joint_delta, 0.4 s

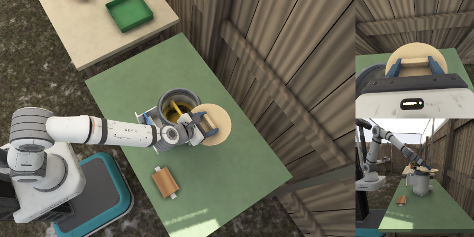R joints 24 24 101 -94 -22 79, 722 -200 309, 83 4 -55, 5 -100 -1, 70. Torso joints 451. Camera 448 -445 1237, 18 32 -93, 87 -49 0

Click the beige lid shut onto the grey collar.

R409420622704569344487
